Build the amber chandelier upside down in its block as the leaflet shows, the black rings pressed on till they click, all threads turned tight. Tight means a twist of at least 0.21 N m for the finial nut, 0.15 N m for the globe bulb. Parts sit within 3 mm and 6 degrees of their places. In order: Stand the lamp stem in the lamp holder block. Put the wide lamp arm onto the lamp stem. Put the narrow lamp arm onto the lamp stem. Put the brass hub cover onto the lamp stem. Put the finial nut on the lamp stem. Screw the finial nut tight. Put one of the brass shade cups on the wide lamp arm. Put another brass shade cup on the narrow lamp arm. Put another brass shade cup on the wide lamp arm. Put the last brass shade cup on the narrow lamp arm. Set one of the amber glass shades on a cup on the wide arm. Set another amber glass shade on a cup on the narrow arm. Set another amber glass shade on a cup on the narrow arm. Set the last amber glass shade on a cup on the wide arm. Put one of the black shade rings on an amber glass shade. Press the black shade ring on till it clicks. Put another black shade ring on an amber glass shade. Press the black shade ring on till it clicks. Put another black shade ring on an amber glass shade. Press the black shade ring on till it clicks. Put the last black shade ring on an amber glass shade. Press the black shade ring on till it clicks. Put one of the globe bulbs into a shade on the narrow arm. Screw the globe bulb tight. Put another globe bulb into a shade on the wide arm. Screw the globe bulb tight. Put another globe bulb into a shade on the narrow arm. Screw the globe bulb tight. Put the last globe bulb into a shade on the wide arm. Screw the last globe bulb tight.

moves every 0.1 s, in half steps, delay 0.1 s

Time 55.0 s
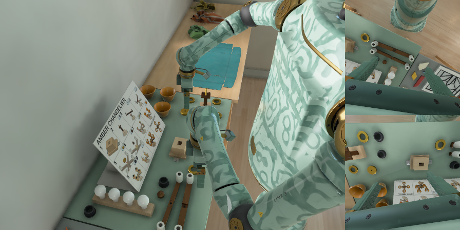C541 R511703507500600500494500400110e573613519 L517691397501600500493500400110e537652330

hold
L501500498
L499504494500504497500
L499510486498510496500e490494484
R501498498 L496516476499516494500e481490472
L494522467500522490500e477486461
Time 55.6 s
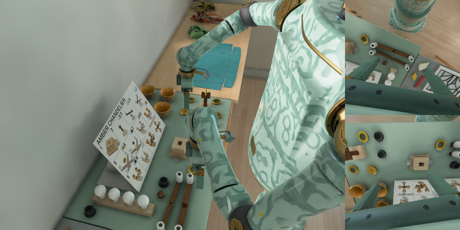C541 R511703507500600500494500400110e573613519 L517692396502600499490500401110e536652329

L490526456502526488500e474480453
L484528446503530487500e470474442
L478528438504532485500e468468435
L473526429507532485500e467460429
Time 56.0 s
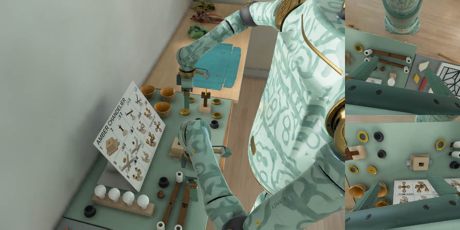C541 R511703507500600500494500400110e573613519 L515697387510600499471502404110e530648319

L465522423513532487500e471452422
L457518416516530490500e474446417
L447512410521526494500e480440414
L436504404523522500500e488434413
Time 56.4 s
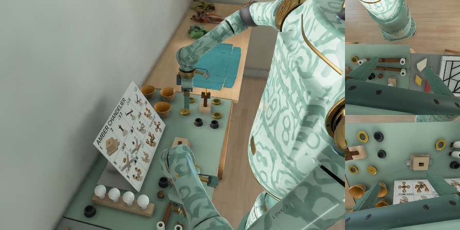C541 R511703507500600500494500400110e573613519 L508703371519598504451513414110e524638303

L426494401525518507500e497432415
L417484396526514516500e504430416
L412476395527510524500e513432420
L411468394524508530500e521432427
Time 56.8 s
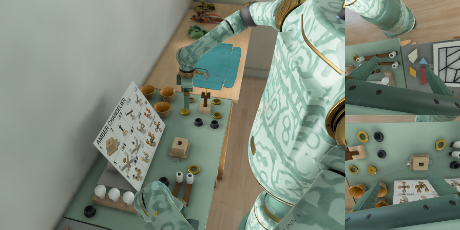C541 R511703507500600500494500400110e573613519 L492702350516597519439525425110e523624285

L411462391521506535500e529438433
L415458392514504537500e527444445
L424454397510504539500e533450450
L433454405505502538500e531458458
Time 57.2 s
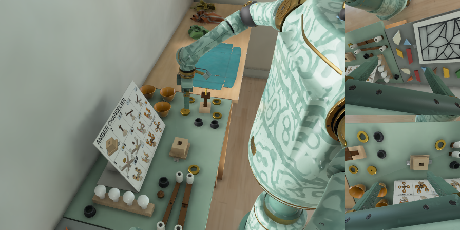C541 R511703507500600500494500400110e573613519 L473695327494594533430520431110e528611270

L447458416502500532500e529466467
L460464432500498526500e522474476
L472472449499498520500e519482482
L484484469498500512500e510490490
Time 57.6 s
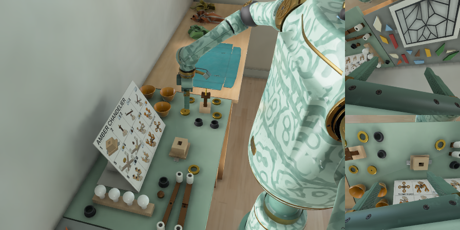C541 R511703507500600500494500400110e573612519 L461686309472589536427505432110e535603263

L493492487
hold
hold
hold
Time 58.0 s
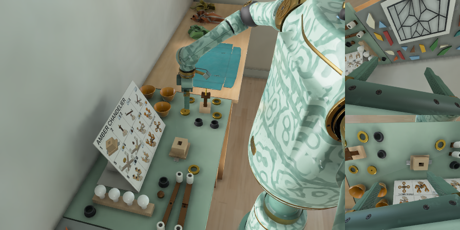C541 R511703507500600500494500400110e573613519 L459684305468588535427500432110e536601262

R500498500
Re502502501 Le503504497
hold
Re502506504 L500498500e505508494
Re503506505 Le505510494
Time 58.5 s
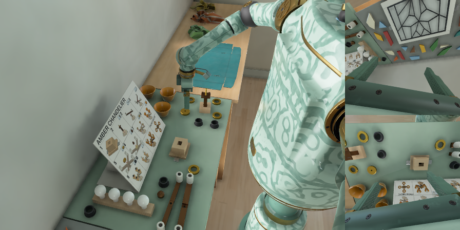C541 R511703507500600500494500400110e573613520 L459684305468588535427500432110e536602261

Re505508507 Le506514492
R500496500e505508507 Le506512492
Re505512507 Le508516493
Re505512507 Le508518493
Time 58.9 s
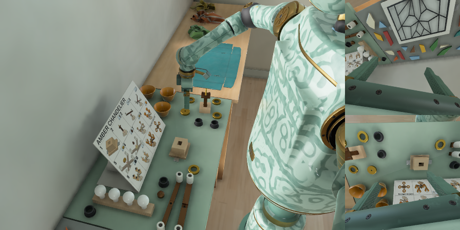C541 R511703507500600500494500400110e574615521 L459684305468588535427500432110e537605260

Re505514507 Le509520492
Re505514507 L501498498e509520492
Re505514507 L502496501502500501500e509522492
Re505514507 L502498501e509524492
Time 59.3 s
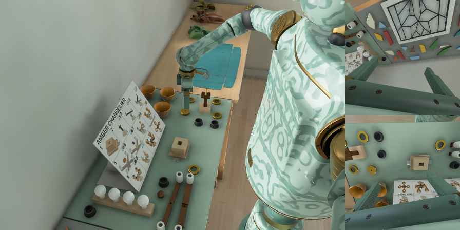C541 R511703507500600500494500400110e575617522 L459683305468588535427500432110e539609259

R500498500e505516507 Le506526492
Re505518507 Le505528494
Re506520505 Le505530494
Re506518505 Le505528494
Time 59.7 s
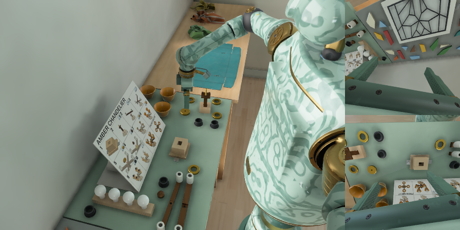C541 R511702507500600500494500400110e576621524 L459683305467588535427500432110e540615257

Re505518504 Le505528494
R500500500e505518504 Le504528495
Re505518504 Le504528495
Re505518504 Le504530495
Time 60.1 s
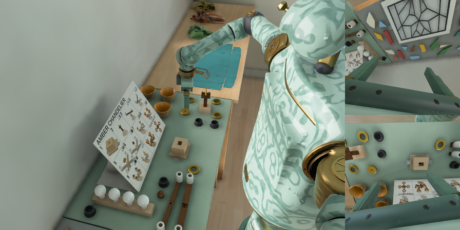C541 R511702507500600500494500400110e577625525 L459683305467588535427500432110e541621256

Re505520504 L503500500e504532495
Re506520502 Le504532495
Re504520501 Le501532496
Re504520501 Le500530497
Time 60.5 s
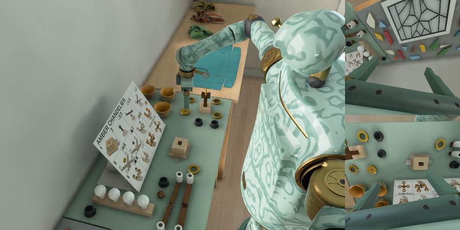C541 R511702507500600500494500400110e578629525 L459683305467588535427500432110e542627255

Re504522501 Le500532497
Re504522501 Le500536497
R500500500e504522501 Le498534499
Re503522500 Le497532497
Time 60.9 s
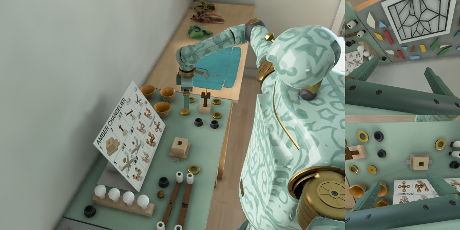C541 R511702507500600500494500400110e579633526 L459683305467588535427500432110e542634254

Re503522500 Le497532497
Re503520500 L500502500e496530499
Re501516498 Le496526499
hold
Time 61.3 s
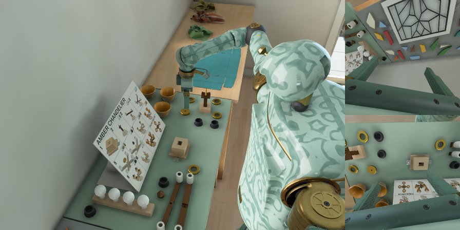C541 R511702507500600500494500400110e580637526 L459683305467588535427500432110e542641254

R500502500e500514500 Le497518500
Re500512500
L503504500
R500500500e500506500 Le498508499
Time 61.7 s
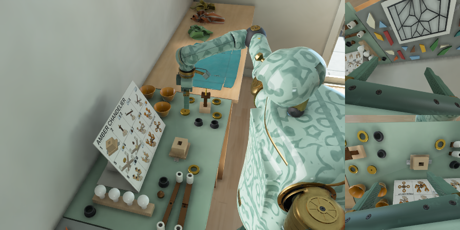C541 R510703507500600500494500400110e580640526 L459683305467588535427500432110e541645254

hold
hold
hold
hold
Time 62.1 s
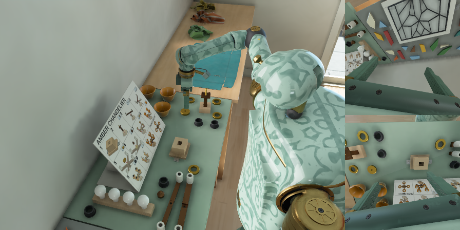C541 R510703507500600500494500400110e580641526 L459683305467588535427500432110e541646254

hold
B499498499
B498493497
B495486494
B493479491
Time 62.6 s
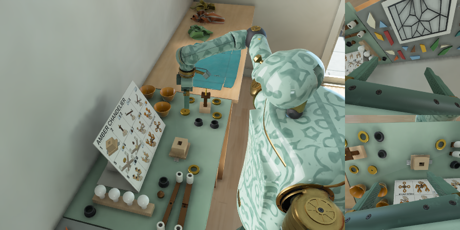C541 R511703508500600500494500400110e581641527 L459684306468588536427501432110e541646255

B491473488
B489467485
B487463483
B486459482
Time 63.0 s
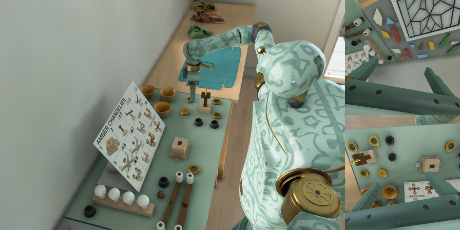C541 R520703522500600500491500400110e591641538 L461684321469588537424501435110e541646267

B485456480
B484454479
B483453479
B483452479
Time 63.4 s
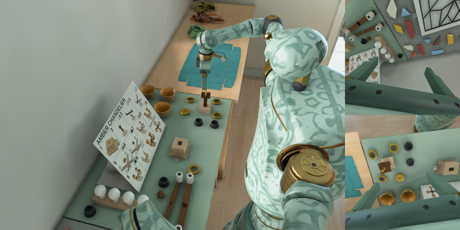C541 R536703543500600500485500401110e607641555 L465684347471588538421500439110e542646288

B484453479
B484455480
B485458481
B487462483
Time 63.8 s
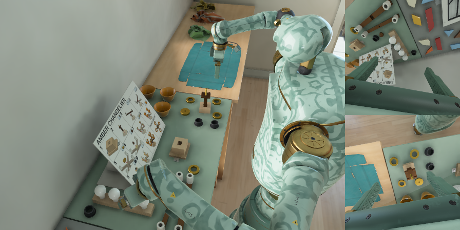C541 R554703566500600500479500402110e626641573 L471684374473588540417500444110e545646310

B489467485
B490472487
B492477490
B495484493
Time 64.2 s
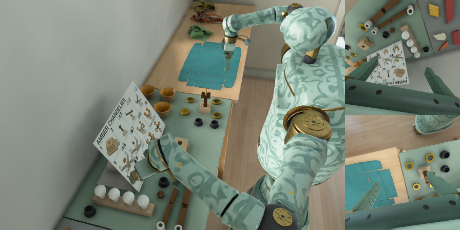C541 R569703581500600500474500403110e641641585 L477684393475588541415500448110e547646326

B497491496
L497502497500500500500
hold
hold
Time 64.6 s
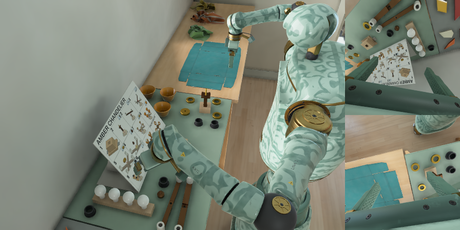C541 R573703586500600500473500404110e646641588 L479684399476588541414500449110e548646331

hold
hold
R481510485500498500494
R458522469500496500484
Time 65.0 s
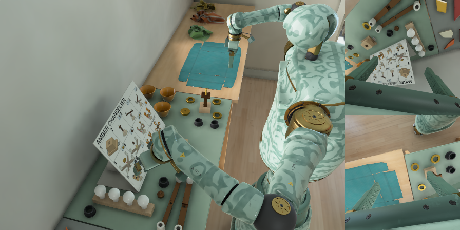C541 R573703585500600500473500404110e645641588 L479684399476588541414500449110e548646331

R437534454500492500500
R423540445500490500489
R415544439500490500500
R414546438500492500491
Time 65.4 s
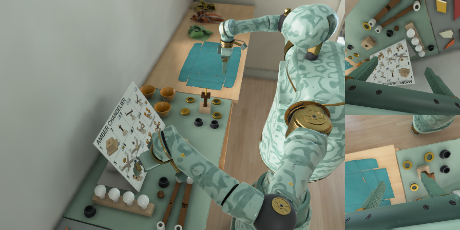C541 R561709577500600500478500402083e632658590 L479684399476588541414500449110e548646331

R418544439500492503500
R425540444500492503496
R443532456502492501500
R460526470
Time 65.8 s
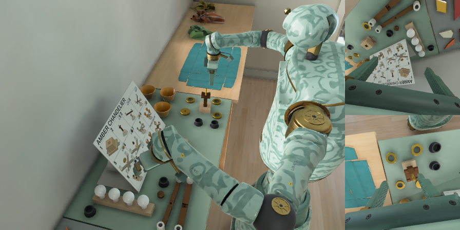C541 R544719564500600500484500401070e612674586 L479684399476588541414500449110e548646331

R481514485499498502500
hold
R502500501
hold
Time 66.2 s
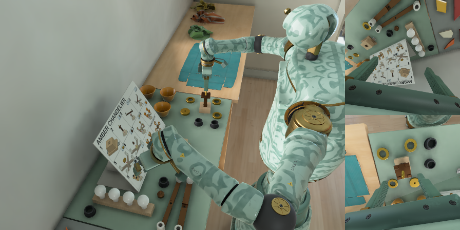C541 R538722560500600500486500401070e606678583 L479684399476588541414500449110e548646331

R500502500
R501520498
R501542498
R501556498
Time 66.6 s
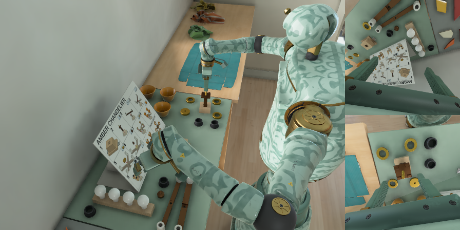C541 R538724560499600500486500401070e607679583 L479684399476588541414500449110e548646331

R500558500
R500552500
R501540498502498501500
R501524498
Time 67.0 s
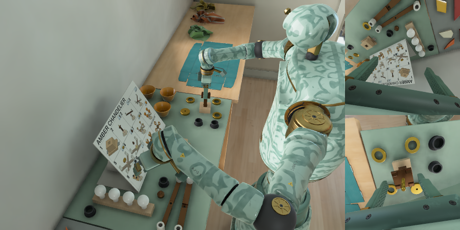C541 R538736560500600499486499401070e608684580 L479684399476588541414500449110e548646331

R500512500500500500500
hold
hold
R501498498500500500460
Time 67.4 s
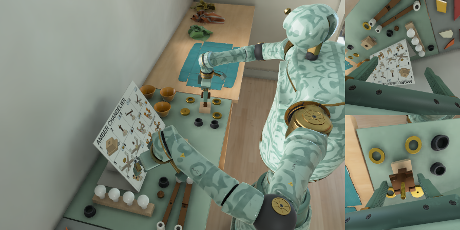C541 R538740560500600500487500401070e608686579 L479684399476588541414500449110e548646331

R503498500500500500460
R502500501500500500460
R500500500500500500490
R500500500500500500490
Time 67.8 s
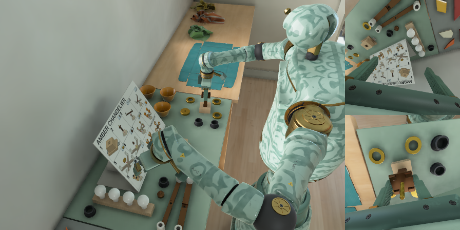C541 R538740560500600500487500401048e608686579 L479684399476588541414500449110e548646331

R500500500500500500490
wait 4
R500472500
R500446497
R494438488
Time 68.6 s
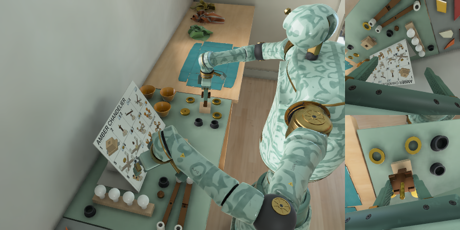C541 R538738560500600500487500401048e608685580 L479684399476588541414500449110e548646331

R487450471500502500500
R474466446500504500500
R461480422500504500500e437510472
R453486403500504500500e420516459
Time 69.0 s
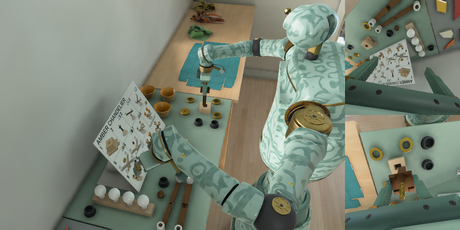C541 R535727554500600500485500401048e602681580 L479684399476588541414500449110e548646331

R448488393500506500500
R444488388499506502500
R444488388499506502500
R446488389500506500500e417498428
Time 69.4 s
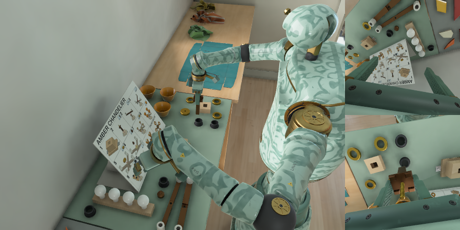C541 R524725532500600500482500402048e584683570 L479684399476588541414500449110e548646331

R444488388500506500500e420498417
R446490386499506502500e427494412
R446492389499506502500e435492409
R450494397499506502500e444492408
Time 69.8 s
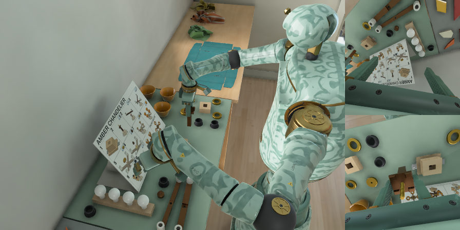C541 R512723508500600500477500403048e567682553 L479684399476588541414500449110e548646331

R456500408499506502500
R467510432
R480520458500502503500
R490516481
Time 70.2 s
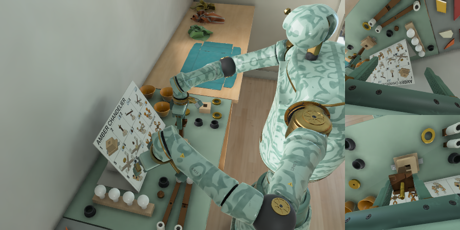C541 R503724488500600500474500404048e557680535 L479684399476588541414500449110e548646331

hold
hold
hold
hold
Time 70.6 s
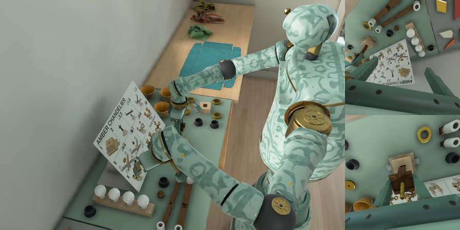C541 R501726486499600500473500404048e557681532 L479684399476588541414500449110e548646331

hold
R501502498498500499500
R501506498
R501510498
R501510498
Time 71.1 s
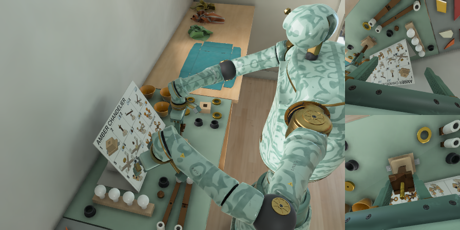C541 R501727486500600500473500404048e557682532 L479684399476588541414500449110e548646331

R501508498
R502508501
R502510501
R502510501
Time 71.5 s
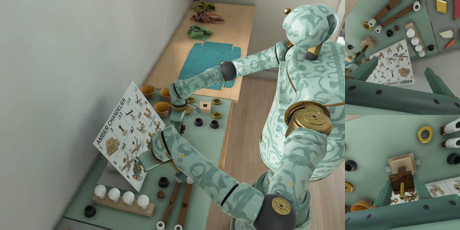C541 R501730486500600500473500404048e557683531 L479684399476588541414500449110e548646331

R501508498
R501508498
R501510498
R502510501
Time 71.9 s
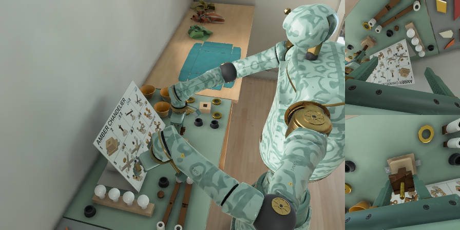C541 R501732486500600500473500404048e558684531 L479684399476588541414500449110e548646331

R502508501
R502508501498500499500
R501508498
R501510498
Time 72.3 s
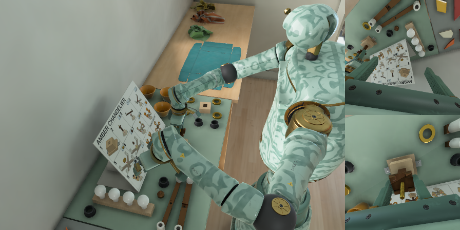C541 R501734486500600499473499404048e558685530 L479684399476588541414500449110e548646331

R503510500
R503510500
R501508498
R500510500500500500515
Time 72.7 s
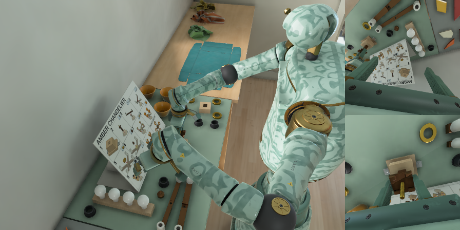C541 R501737486500600499473499404048e559687530 L479684399476588541414500449110e548646331

hold
hold
hold
hold
